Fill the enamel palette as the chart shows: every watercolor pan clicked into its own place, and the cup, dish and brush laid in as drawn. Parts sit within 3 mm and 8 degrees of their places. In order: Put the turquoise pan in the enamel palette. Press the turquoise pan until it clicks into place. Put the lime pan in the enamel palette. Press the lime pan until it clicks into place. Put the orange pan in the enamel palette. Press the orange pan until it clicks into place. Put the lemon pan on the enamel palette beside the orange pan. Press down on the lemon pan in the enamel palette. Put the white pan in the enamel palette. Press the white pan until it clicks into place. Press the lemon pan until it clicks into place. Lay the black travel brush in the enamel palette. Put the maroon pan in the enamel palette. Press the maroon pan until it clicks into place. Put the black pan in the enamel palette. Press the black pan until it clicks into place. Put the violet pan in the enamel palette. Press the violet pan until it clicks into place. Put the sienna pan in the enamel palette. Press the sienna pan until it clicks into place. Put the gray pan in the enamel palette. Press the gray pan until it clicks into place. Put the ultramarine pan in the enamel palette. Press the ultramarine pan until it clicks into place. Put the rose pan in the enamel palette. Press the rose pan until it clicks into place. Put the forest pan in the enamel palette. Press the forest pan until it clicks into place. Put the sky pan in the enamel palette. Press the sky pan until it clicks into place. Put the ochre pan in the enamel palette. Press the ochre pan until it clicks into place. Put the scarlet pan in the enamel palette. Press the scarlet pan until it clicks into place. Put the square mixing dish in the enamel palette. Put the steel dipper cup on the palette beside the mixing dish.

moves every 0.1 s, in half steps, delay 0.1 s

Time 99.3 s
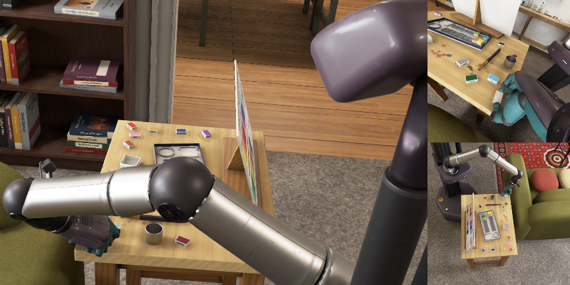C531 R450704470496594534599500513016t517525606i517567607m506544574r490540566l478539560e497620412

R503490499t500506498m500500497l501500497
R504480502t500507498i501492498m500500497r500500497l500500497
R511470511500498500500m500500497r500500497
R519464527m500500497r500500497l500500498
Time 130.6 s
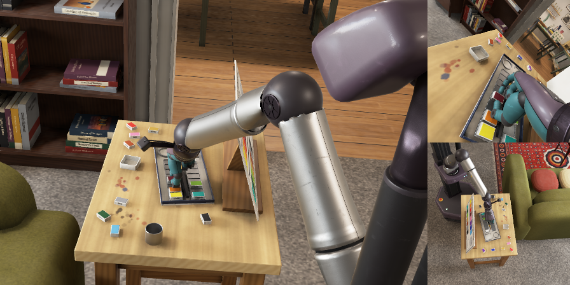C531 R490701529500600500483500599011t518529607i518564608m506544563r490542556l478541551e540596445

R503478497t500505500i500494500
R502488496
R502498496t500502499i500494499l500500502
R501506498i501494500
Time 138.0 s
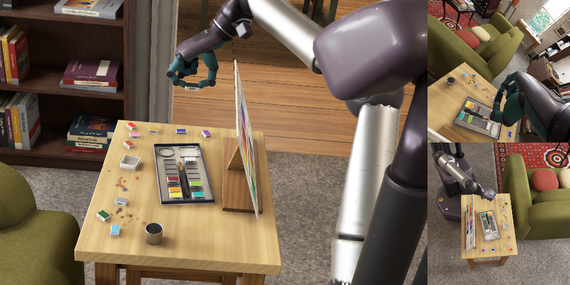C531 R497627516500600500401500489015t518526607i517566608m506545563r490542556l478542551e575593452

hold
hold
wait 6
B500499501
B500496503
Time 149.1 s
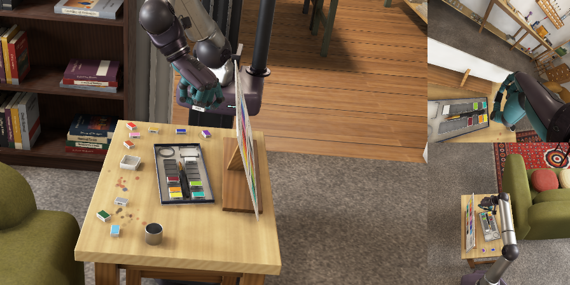C531 R503650530500600500593500464014t517526606i517567608m506545563r490542556l478542551e475595624

R496636546500464500500
R494626545500464500500
R494612545500464500500
R497600544500464500500
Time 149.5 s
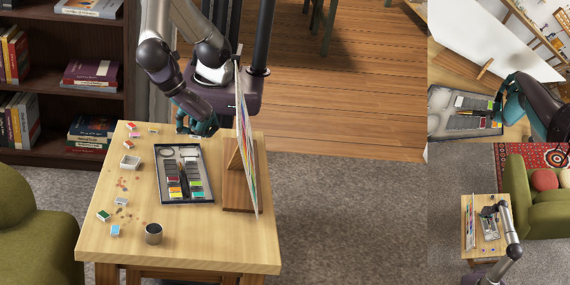C531 R502673537500600500599500484014t517526606i517567608m506545563r490542556l478542551e468600623

R495590543500464500500
R496582542500466500500
R497566538500470500500
R498550530500476500500
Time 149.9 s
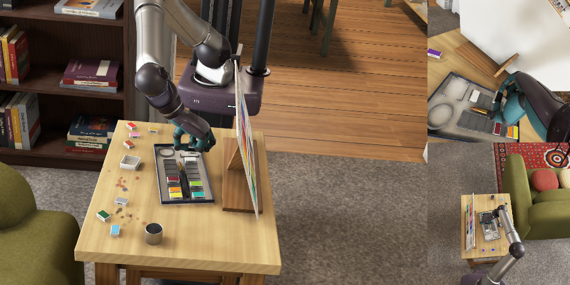C531 R502688543500600500600500503014t517526606i517567608m506545563r490542556l478542551e463606620

R500534522500482500500
R498524514
R499516508500494500500
R500510504
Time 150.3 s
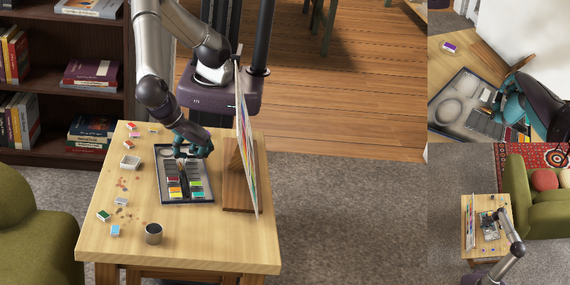C531 R501695547500600500599500515014t517526606i517567608m506545563r490542556l478542551e461609619

hold
hold
R499500502
hold
hold
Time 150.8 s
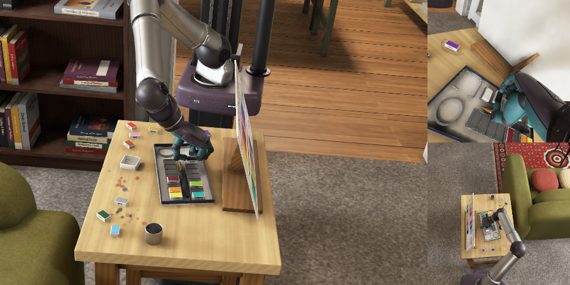C531 R501697547500600500599500516014t517526606i517567608m506545563r490542556l478542551e461610619

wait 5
R503504503
R505510504500498500500
R503514503
R501514503t500505498i502493497
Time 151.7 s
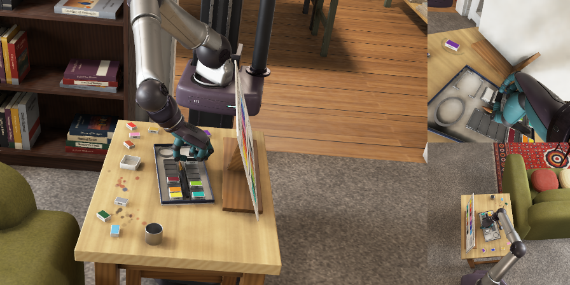C531 R501698548500600500599500516014t517526606i517567608m506545563r490542556l478542551e461610618

R501512503t500502499i501497499
R501510503t500499500i500501500
Rt500496500i499503500
Ri499504500
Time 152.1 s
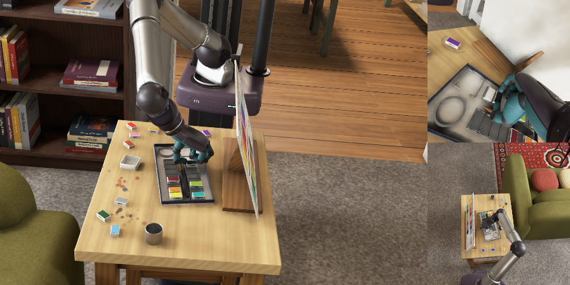C531 R502700548500600500599500517015t517526606i518567609m506545563r490542556l478542551e460611618

R499492502i499504500m500500502r500499501l500499501
R499484502t501505500i501494499m500499511r500498510l501497509
R497484501t501510500i501494499
R497492501t500508500i501494499
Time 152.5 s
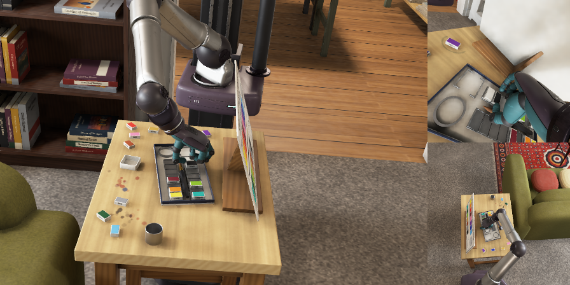C531 R502699548500600500599500517015t517525607i517567608m506543569r490540561l479539556e460611618

R498500499t500502500i501495500
R498506499i500496500
R499514502t500499500
R499520502t500502500
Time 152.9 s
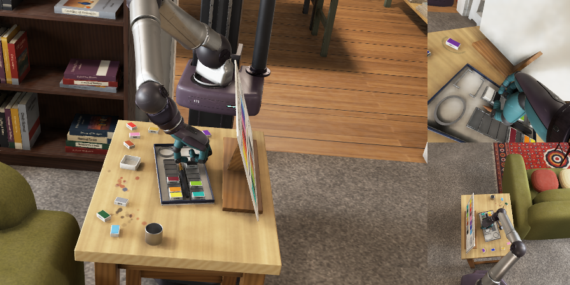C531 R501699547500600500599500517008t518530607i518561608m506543574r490541566l479539560e460611618

R499524502t500501499i500498499
R499528502t500503499i500496499m500500498r500500498l500500498
R499528502t501506498i501494498m500500497r500500497l500500497
Ri501493499m500500497l501500497
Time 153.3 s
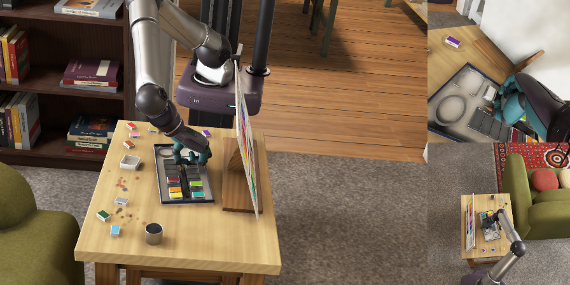C531 R501701547501600500599499517005t518532604i518560605m506544573r490541565l479539559e460612617

Rm500500497r500500497l501501497
Rm500500497r500500497
Rt500502501i500497501m500500497l500500498
Rm500500497r500500497l500500498
R490518502t500500502i500499502
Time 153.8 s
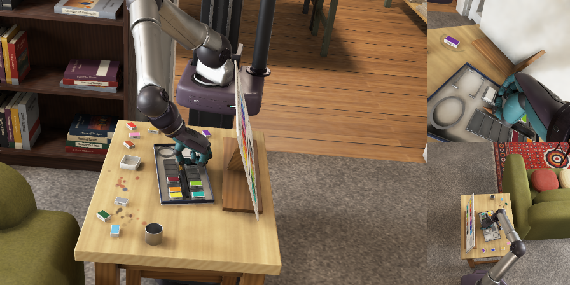C531 R502701547501600500599499517000t518537602i519557603m506544568r490540561l479539555e460612617

R490498502t500498503i500501503m500500501r499500500l500501500
R491478505t500495505i499504504m500500505r500501503l500500502
R495472517499498502500t500493505i499506504m500500506r500500504l500499505
R504470536498494499500t499492502i498508502m500500506
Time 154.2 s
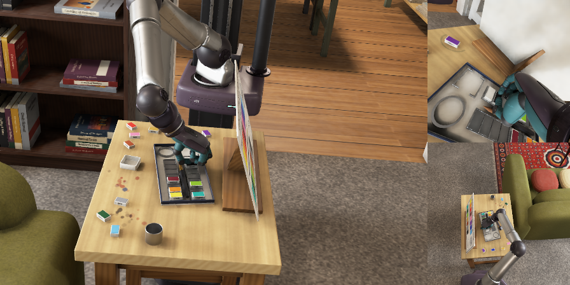C531 R502700547500600500599500517000t518536605i519559606m507543569r490541560l479540555e460611617

R516478565498490499500t500493501r500500502l500500504
R520488593500484500500r500500502l500500502
R525496621500480500500t500498499i500501500r500500502
R530498640500478500500r500500502
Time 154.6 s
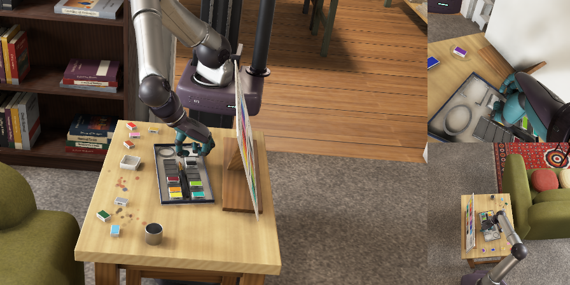C531 R503697556500600499598500521013t518527607i517567608m507543574r490541564l478539560e460606624

R534500648500476500500e506452585
R532500648502476501500e511454583
R528500631502480501500
R523500607502484501500
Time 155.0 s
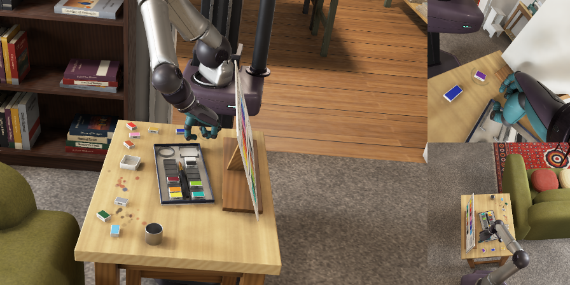C531 R508697578500600499594500533013t518527606i517567608m507543574r490541566l478539560e462598637

R517504574501488498500
R510508548
R504508526
R502508512
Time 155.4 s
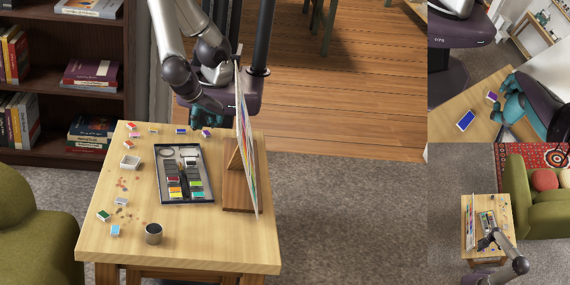C531 R511697592500600499591500540013t518527606i517567608m507543574r490541566l478539560e464594644

hold
hold
hold
hold
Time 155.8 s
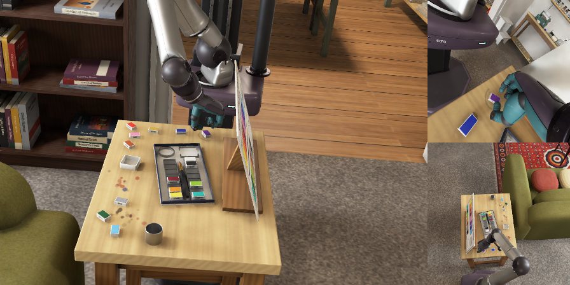C531 R511698593501600500591500541013t518527606i517567608m507543574r490541566l478539560e463594645

R502512501
R502522501499498502500
R504528502
R501526503t500505500i501495500
R501518503500500500500
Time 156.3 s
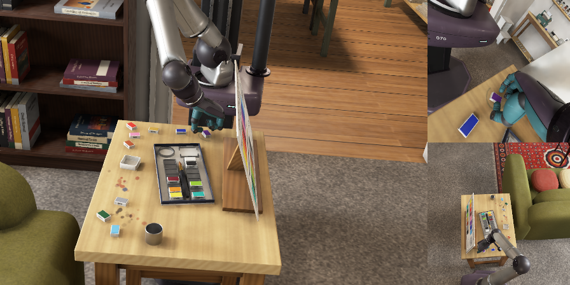C531 R512701593500600499591500541013t518527606i517567608m507543574r490541566l478539560e462595643

R499512502i500495500
R499504502i500495500
R499500502t500498500i500499499
Rt500501499i501496498m500500498r500500499l501500498
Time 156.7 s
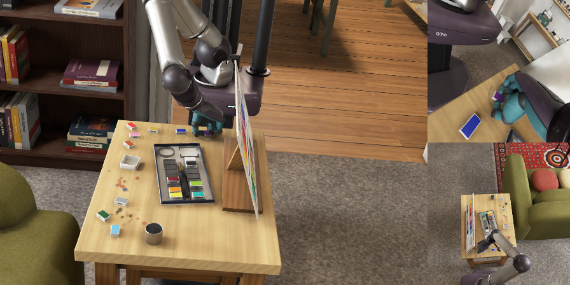C531 R512704593500600500591500542007t517531606i518562608m507543574r490541566l478539560e461597641

Rt500505498i501494497m500500497r500500497
R500492500i501494497m500500497l501500497
R500482500t501507498i501492497m500500497r500500497l501500497
R498472495500508500500t501507497m500500497r500500497
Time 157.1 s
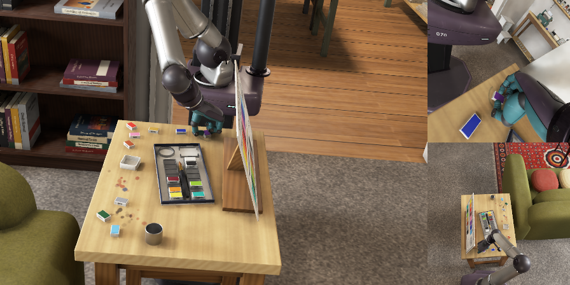C531 R511703593500600500591500542006t517531606i518561608m507543571r490541563l479539557e462596642

R493466486500516500500m500500497r500500497l501500497
R486468470500530500500m500500497r500500497
R481472457500544500500
R474482442500558500500i502491495m500500497r500501497l500501498
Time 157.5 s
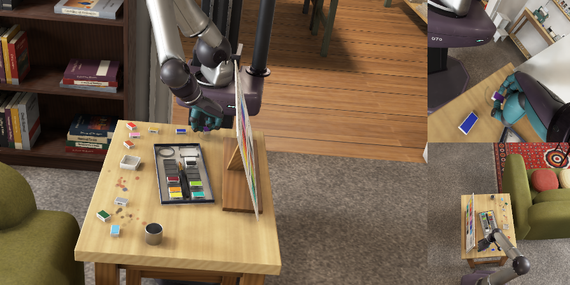C531 R510699591500600500594500535006t518531607i518561608m507543568r490540560l480539554e463594644

R469490433500568500500
R467496428500574500500t500507496m500500497
R466498425498576499500m500501498r499501498l500501499
R464498424498576499500
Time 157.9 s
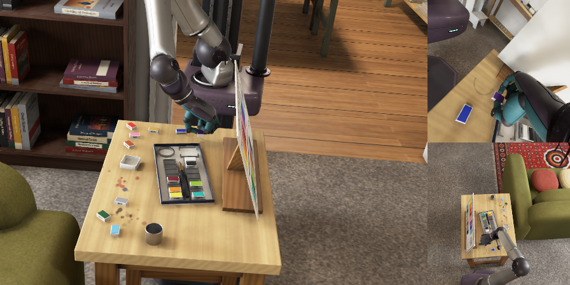C531 R505697579500600500600500496006t518531607i518561608m507544564r491541557l479540552e465593646

R464498424498576499500
R464498424500576500500i501491496m500501499r500502499l499501499
R467498423500576500500
R466498425497576501500
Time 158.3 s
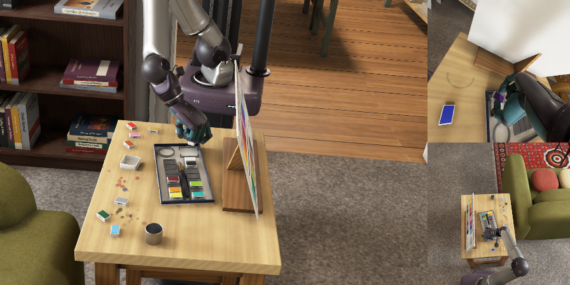C531 R500697569500600500592500460006t518531607i518561608m507545563r490542556l478541551e466592646

R466498425497578501500
R466498425497578501500
R466498425497576501500
R468498426497574501500
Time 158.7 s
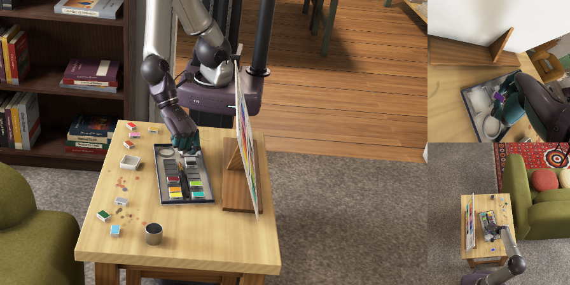C531 R495697556500600500566500425007t518531606i518561608m507545563r490543556l478542551e471590643

R468498430499572502500
R473496439498562499500
R479496452497550501500
R486500466497536501500
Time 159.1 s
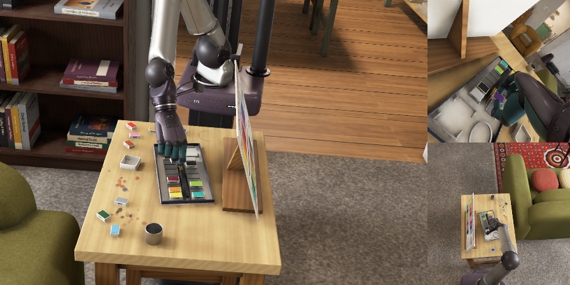C531 R490697545500600500532500405007t518531606i518561608m507545563r490543556l478542551e479587636

R491506479499522502500
R496508490500512500500
R497506497
hold
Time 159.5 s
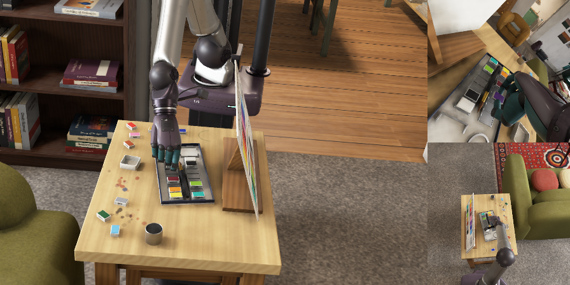C531 R488698540500600500516500401007t518531606i518561608m507545563r490543556l478542551e484587632

R499502502499500502500
R501500503
hold
hold
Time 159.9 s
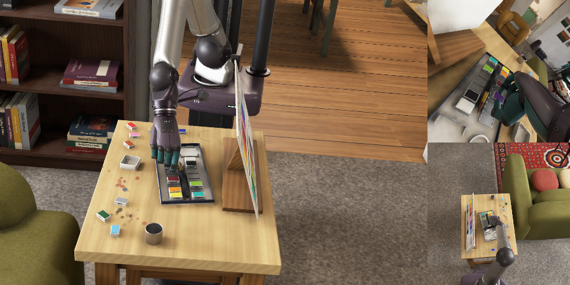C531 R488698540500600500516500401007t518531606i518561608m507545563r490543556l478542551e485587632

hold
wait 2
Rt499507496i502491495l501500500
hold
hold
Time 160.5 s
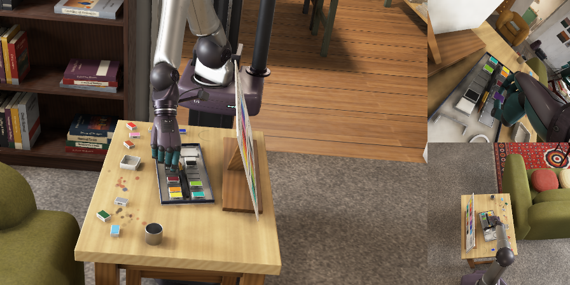C531 R488698540500600500516500401007t518531606i518561608m507545563r490543556l478542551e485587632

R499508502500494500500
R499516502500490500500t499505497i501493496
R499520502t500502499i500497499
R499516502t500499500i500501500
